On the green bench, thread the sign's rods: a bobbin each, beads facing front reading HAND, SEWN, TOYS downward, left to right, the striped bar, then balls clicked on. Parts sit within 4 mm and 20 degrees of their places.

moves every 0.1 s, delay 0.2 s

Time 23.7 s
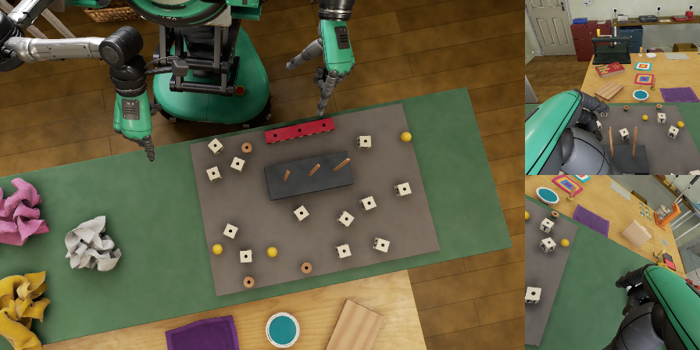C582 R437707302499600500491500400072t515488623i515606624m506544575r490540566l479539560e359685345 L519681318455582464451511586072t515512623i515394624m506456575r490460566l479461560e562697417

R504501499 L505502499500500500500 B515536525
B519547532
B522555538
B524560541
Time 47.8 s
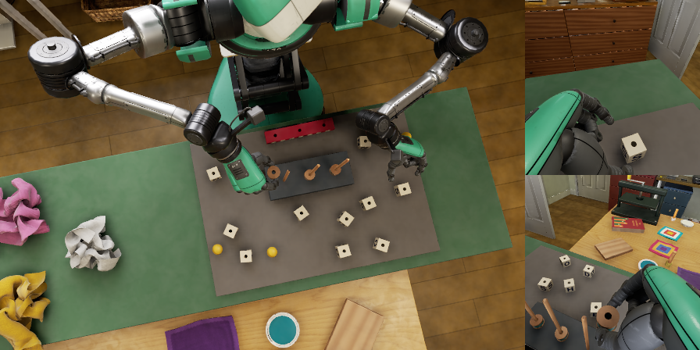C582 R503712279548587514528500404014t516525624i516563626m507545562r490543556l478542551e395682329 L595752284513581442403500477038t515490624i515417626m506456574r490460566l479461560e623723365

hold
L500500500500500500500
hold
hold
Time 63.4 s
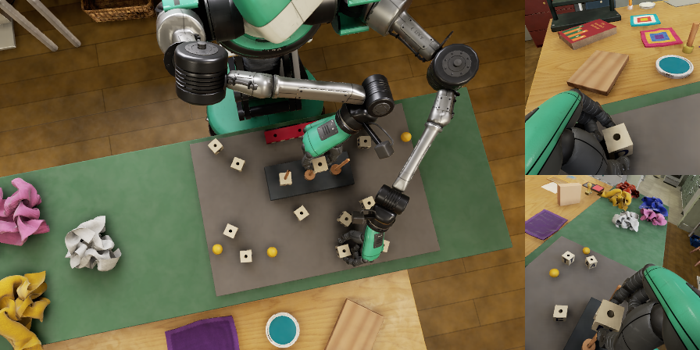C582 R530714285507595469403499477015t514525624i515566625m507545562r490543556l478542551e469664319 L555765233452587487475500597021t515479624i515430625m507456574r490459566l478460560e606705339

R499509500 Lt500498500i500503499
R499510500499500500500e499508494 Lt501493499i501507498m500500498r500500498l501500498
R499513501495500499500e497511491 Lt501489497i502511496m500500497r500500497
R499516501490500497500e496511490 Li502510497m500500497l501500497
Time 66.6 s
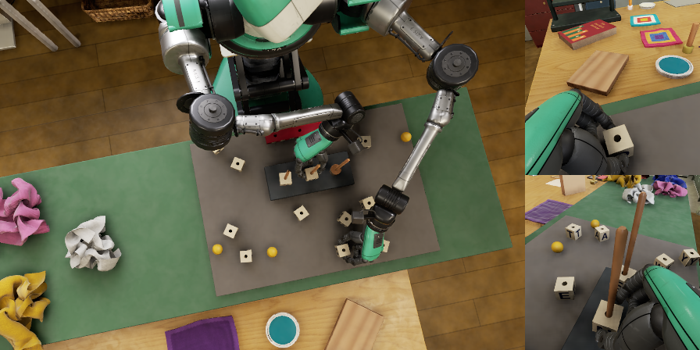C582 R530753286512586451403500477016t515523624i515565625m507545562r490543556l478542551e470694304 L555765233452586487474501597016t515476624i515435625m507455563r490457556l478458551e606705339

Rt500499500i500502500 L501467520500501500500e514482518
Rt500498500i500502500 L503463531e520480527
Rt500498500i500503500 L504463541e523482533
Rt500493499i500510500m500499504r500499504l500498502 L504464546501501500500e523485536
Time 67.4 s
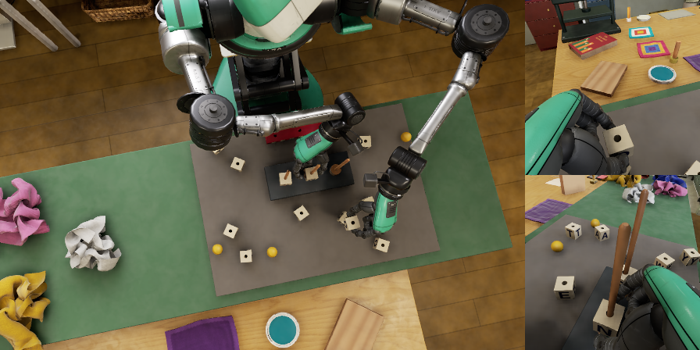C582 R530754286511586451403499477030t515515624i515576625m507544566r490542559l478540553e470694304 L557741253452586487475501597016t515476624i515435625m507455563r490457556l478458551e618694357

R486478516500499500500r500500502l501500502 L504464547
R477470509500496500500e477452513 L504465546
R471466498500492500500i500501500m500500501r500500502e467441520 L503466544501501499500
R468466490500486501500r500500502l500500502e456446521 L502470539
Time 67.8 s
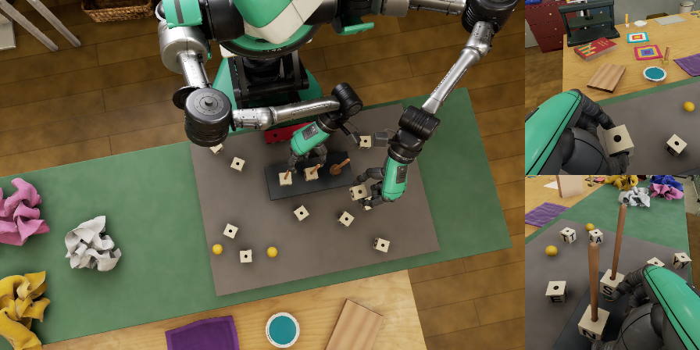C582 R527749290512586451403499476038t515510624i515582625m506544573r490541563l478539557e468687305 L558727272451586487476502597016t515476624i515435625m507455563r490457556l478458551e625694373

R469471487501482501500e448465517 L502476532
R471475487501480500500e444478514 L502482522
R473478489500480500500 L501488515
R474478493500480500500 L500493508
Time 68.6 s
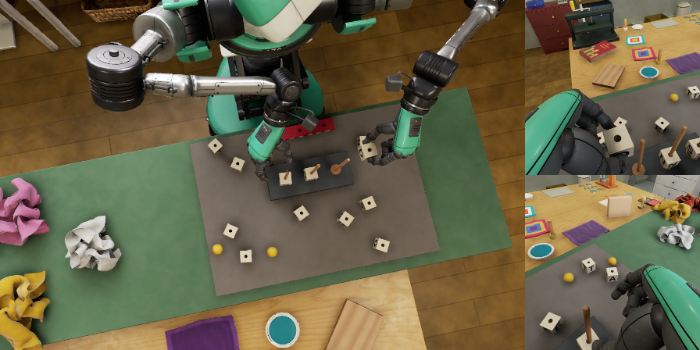C582 R506728285531587461421500438038t515510624i515583625m506544574r490541566l479539559e427665317 L560712292452587488477501597016t515476624i515435625m507455563r490457556l478458551e628696387

R471481500500480500500e443535521
R471482501500480500500e447540524
R471483501500480500500e453540528
R470487503500480501500
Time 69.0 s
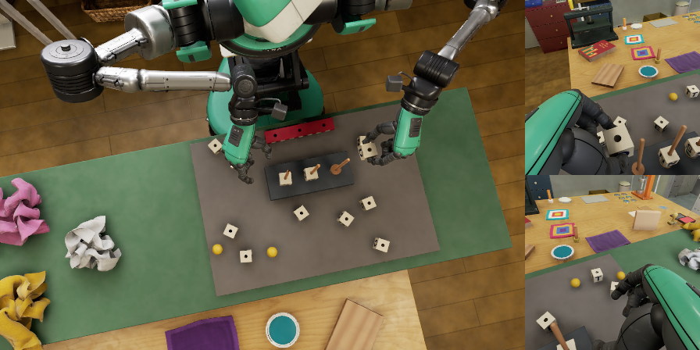C582 R494720284541587472445499417038t515510624i515583625m506544574r490541566l479539559e403675325 L560712292452587488477500597016t515476624i515435625m507455563r490457556l478458551e628696387

R469490504500480500500
R469497507500480500500
R470504508500480500500
R473512509500480501500
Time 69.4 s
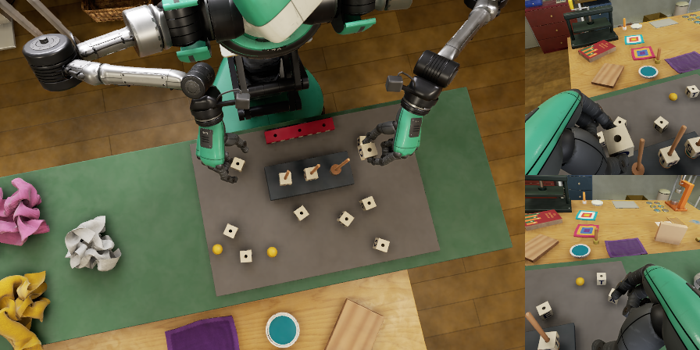C582 R482714286548587485470500405038t515510624i515583625m506544574r490541566l479539559e385691338 L560712292452587488477500597016t515476624i515435625m507455563r490457556l478458551e628696387

R476518510500480501500
R480522510500480500500
R483525510499480500500
R486527509499480500500
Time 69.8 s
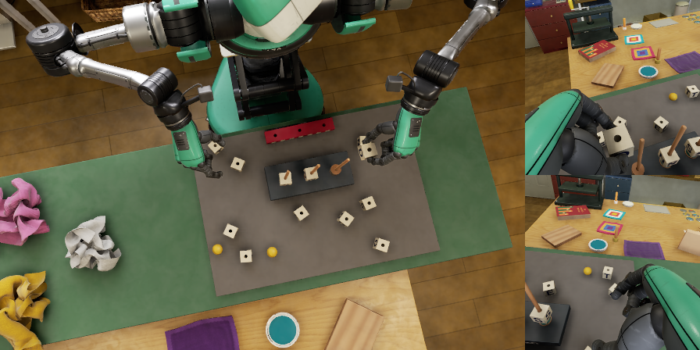C582 R471718290550587499498500400038t515510624i515583625m506544574r490541566l479539559e377707353 L560712292452587488477500597016t515476624i515435625m507455563r490457556l478458551e628696387

R488529509500480501500
R489529509500479501500e501517516
R490531510500479501500
R489535511500480500500
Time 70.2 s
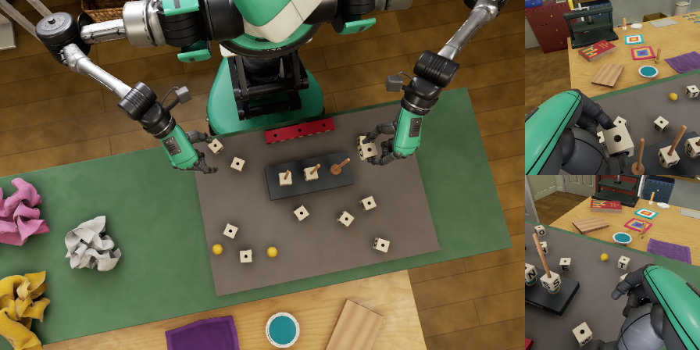C582 R465729294549587512525499403038t515510624i515583625m506544574r490541566l479539559e375717365 L560712292452587488477500597016t515476624i515435625m507455563r490457556l478458551e628696387

R488539512500482501500 L500499500
R488539512500487501500
R491535511500491501500e502511516
R494527508
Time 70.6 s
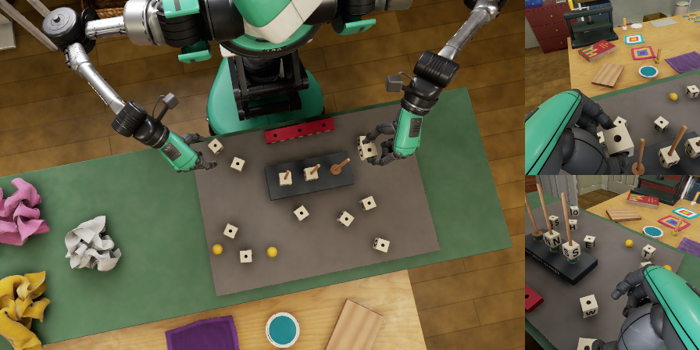C582 R461743299543587525551500414038t515510624i515583625m506544574r490541566l479539559e375723371 L560712292452587488477500597016t515476624i515435625m507455563r490457556l478458551e628696386

R498518505
R499510503
hold
hold
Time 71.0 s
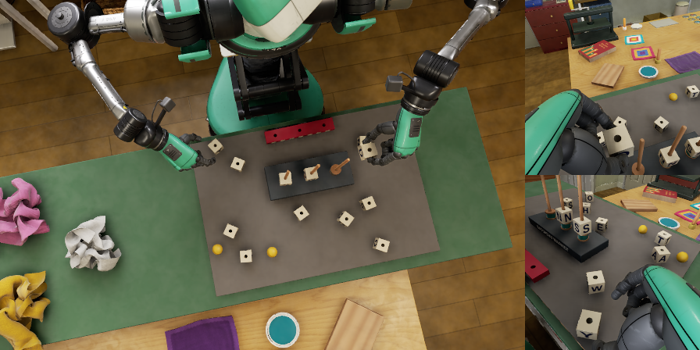C582 R458754303541587529558500418038t515510624i515583625m506544574r490541566l479539559e376726377 L560712292452587488477500597016t515476624i515435625m507455563r490457556l478458551e628696387

hold
hold
R503503502t500503500i500496500 L495500498
R506507505500499499500t500505500i500494500 L490501497500500501500
R509512506t500505500 L484502495
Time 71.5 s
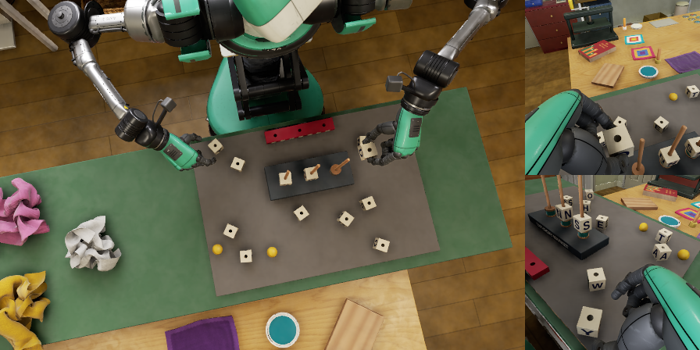C582 R458755303540587529558500418038t515511624i515583625m506544574r490541566l479539559e376726377 L560712292452587488477500597016t515476624i515435625m507455563r490457556l478458551e628696387

R509515506t500504500i500495500 L481502493500500501500
R509515506t500504500i500495500 L482502493
R507513505 L486502495
R505509504t500504500i500496500 L492503498
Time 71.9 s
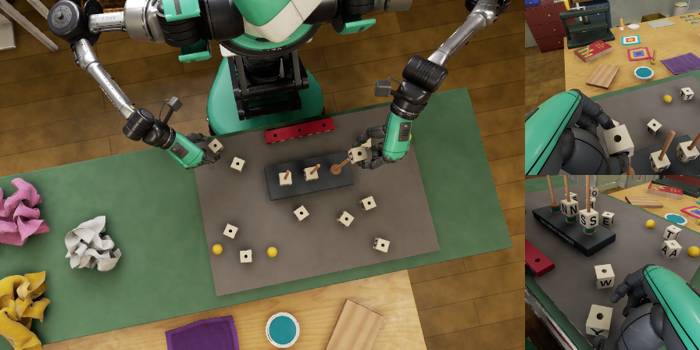C582 R461760305541586529558500419029t515516624i515576625m506544574r490541566l479539559e376725378 L553712289451586488477500597016t515476624i515435625m507455563r490457556l478458551e627694382

R503506503t500504500i500496500 L497504500
Rt500504500i500496500 L500505500
Rt500504500i500496500 L500506500
Rt500504500i500496500 L500506500
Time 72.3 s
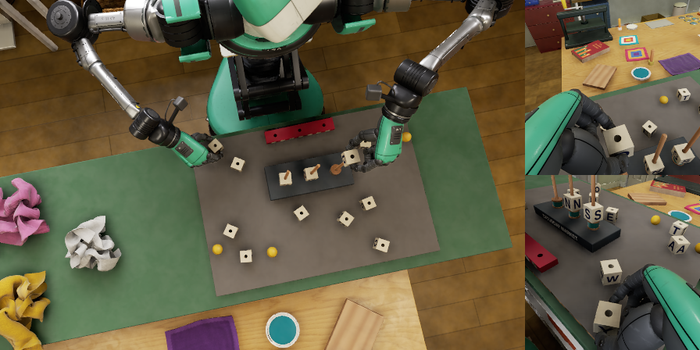C582 R463764307541586529558500419023t515520624i515572625m506544574r490541566l479539559e376725378 L550714288451586488477500597016t515476624i515435625m507455563r490457556l478458551e626692379

Rt500504500i500496500 L500507501
Rt500504500i500496500 L500511501
Rt500501500i500499500 L500517500
Rt500505499i500495499m500500499r500500499l500500499 L500525499
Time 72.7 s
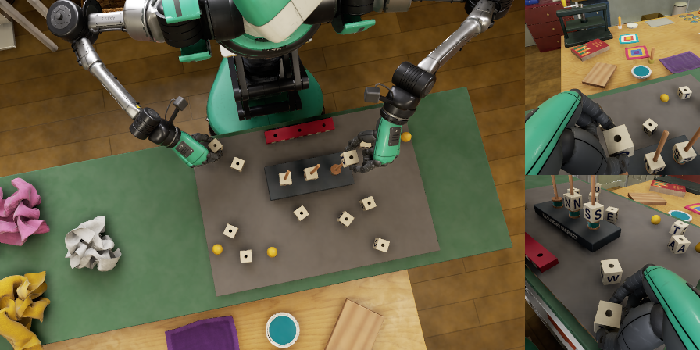C582 R463764307541586529558500419017t515524624i515569625m506544574r490541566l479539559e376725378 L550716288451586488477500597016t515476624i515435625m507455563r490457556l478458551e626693380

Rt501509498i501490498m500500497r500500497l501500497 L500532500e501507502
Rt501510497i501489497 L500538500e502508503
Rt501512497i502488497m500500497r500500497l501501497 L500540500
Ri501489497m500500497r500500497l501501497 L500539500500500501500
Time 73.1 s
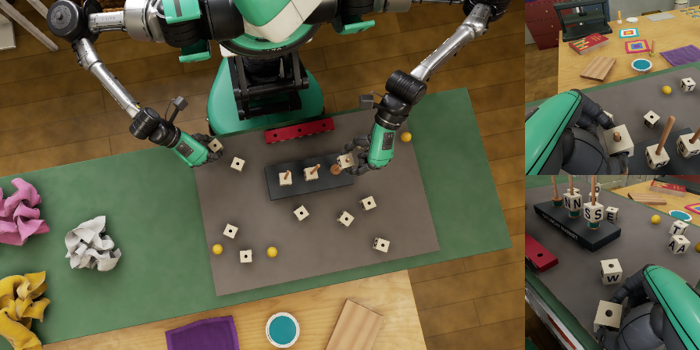C582 R463764307541586529558500419016t515525624i515568625m506544573r490541564l479539558e376725378 L550726288451586489477500597016t515476624i515435625m507455563r490457556l478458551e627696380

Rm500500497 L500535500t500488497i501511497
Rm500500497r500500497l500500498 L500531500
R500500500 L499527500
Rm500500497r500501497l500500498 L500521500
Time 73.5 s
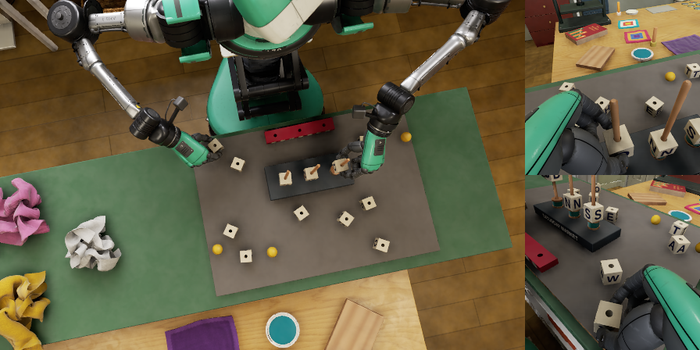C582 R463764307541586529558500419015t515525624i515567625m506544568r490541560l480540554e376725378 L550743288450586488478500597016t515476624i515435625m507455563r490457556l478458551e628700381

L500517500
Rm500500497l500501498 L500513500
Rt500512498m500501498r499501498 L500508500
L500503500
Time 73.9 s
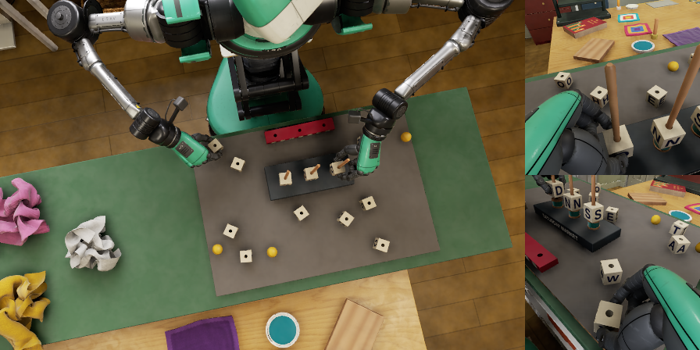C582 R463764307541586529558500419015t515525624i515567625m506544565r491541557l479540552e376725378 L550752288450586489478500597016t514476624i515435625m507455563r490457556l478458551e628703380

hold
Rm500501499r500501499l500501500
hold
hold
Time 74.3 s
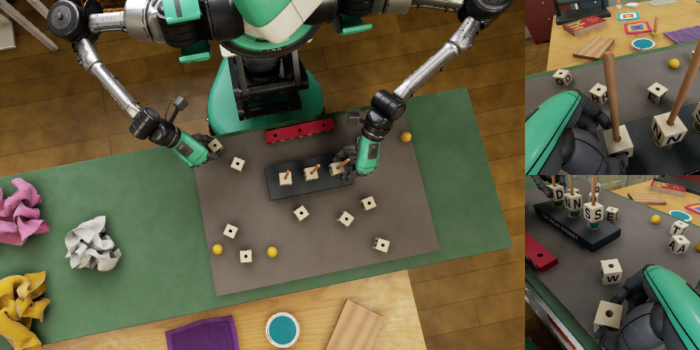C582 R463764307541586529558500419015t515525624i515567625m506545563r490542556l479541551e376725378 L550753288450586488477500597016t514476624i515435625m507455563r490457556l478458551e628704380

R500493499 L500500500t501494499i501505499
R500485497 L500501500t500499500i500501500
R501475489500501500500 Lt500501500i500499500
R502469480500503500500 Lt500502500i500498500
R504466468500507500500 Lt500502500i500498500
R507466461500511500500 Lt500503500i500498500
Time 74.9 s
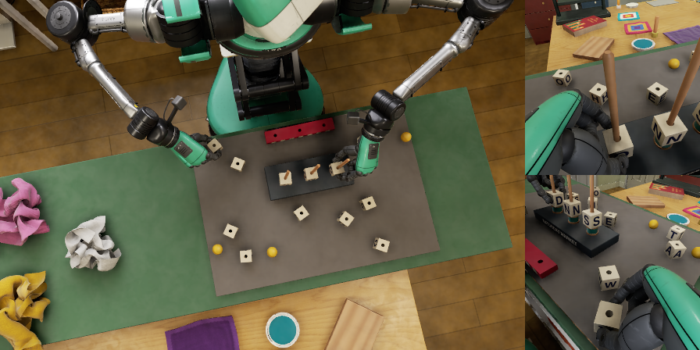C582 R463759305541587529558500418016t515525624i515567625m506546563r490543556l478542551e376724376 L550754288450586488477500597018t514477624i515433625m507455563r490457556l478458551e628704380

R513464460500514500500 Lt500508500i500491500m500501504r500501504l500500502
R520462465500516499500 L501499501t501512500i500486500m500502507l500501503
R527460471499516499500 L505496502t501509500i500488500m499502507r500502507l501503504
R531460477499517500500 L510493503i500493500m499500506l501502505
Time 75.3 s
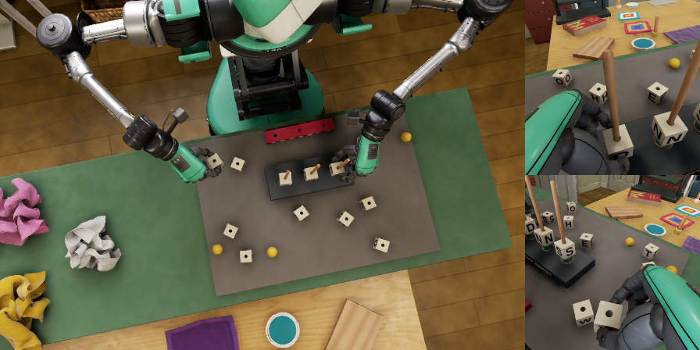C582 R466745290544587524546500411016t515525624i515567625m506546562r490543556l478542551e375716361 L550754288450586488477500597023t514481624i515429625m507456564r490458557l478458551e628704380

R536460484500517500500e515465462 L518487505m500499504r500500503l500500503
R539460491500517499500e520459464 L526482507500498500500m500499503r500500502l500500503
R541462498500516499500 L532474510500493500500r500500502
R541467503500514500500 L533469514500488500500m500500501
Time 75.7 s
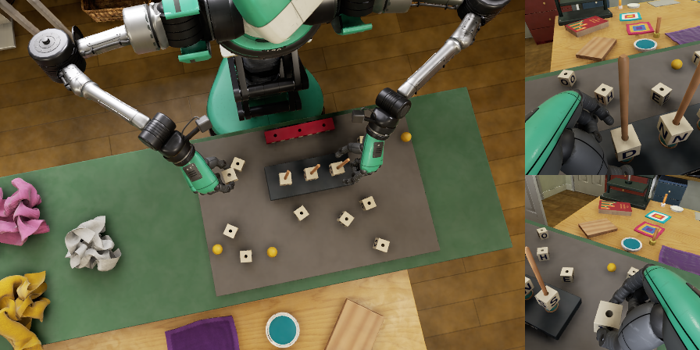C582 R477731281548587514528500404016t515525624i515567625m506546562r490543556l478542551e379704345 L553752289450586488477500597037t515490624i515417625m506457572r490459563l479461557e629704384

R538471506500511499500 L532462515500485499500r500500502l500500501
R531477508500507499500 L530461516500482499500
R522484507 L528461516501481500500
R515489505500501500500 L527461516501480500500
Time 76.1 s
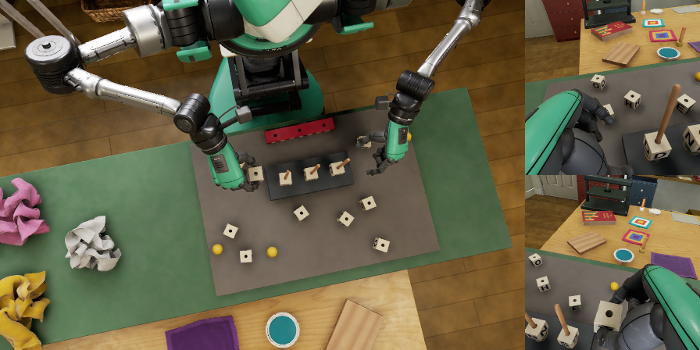C582 R493717279550587504508500400016t515525624i515567625m506546562r490543556l478542551e389688333 L565741293452586482466500594038t515490624i515417626m506456574r490459565l478461559e629708397

R508494503 L527461515501480500500
L526462514500481499500
L524466513500485500500
L521471511500490500500
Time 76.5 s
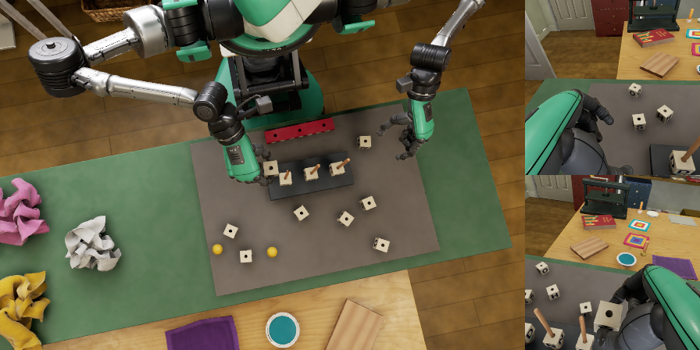C582 R502711282550587501503499400016t515525624i515567625m506546562r490543556l478542551e395682329 L577726299458586471443500582038t515490624i515417626m506456574r490459566l478461559e629709403

L516478508501494500500
L511485505
L505492503
hold
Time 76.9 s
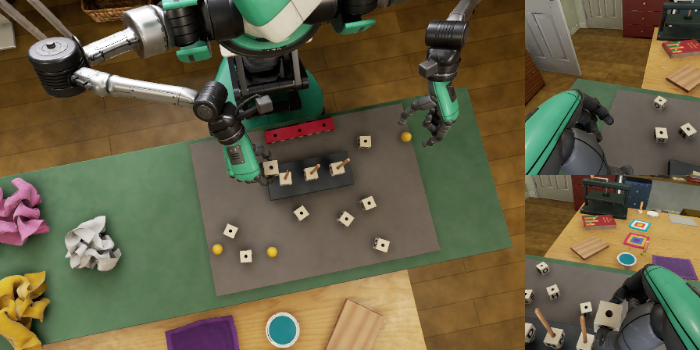C582 R502711282550586501503500400016t515525624i515567625m506546562r490543556l478542551e395682329 L587712304465586464428500569038t515490624i515417626m506456574r490459566l478461559e628709404

R500500500
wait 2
R505501500
R511502500e509491496
R519503500500500499500
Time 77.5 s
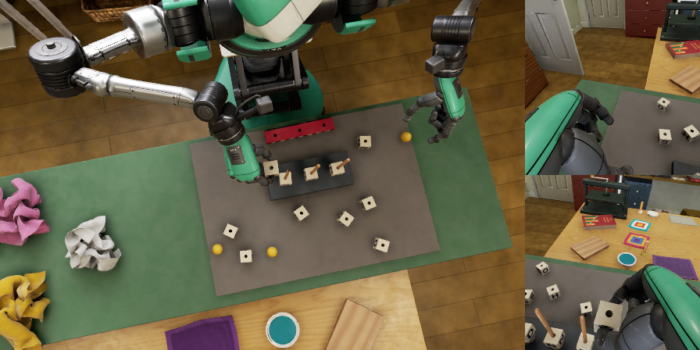C582 R502711282550586501503500400016t515525624i515567625m506546562r490543556l478542551e395682329 L589710305465586464428500569038t515490624i515417626m506456574r490459566l478461559e628709404

R522502499
R521502500
R516503500 L500499500
R508504500
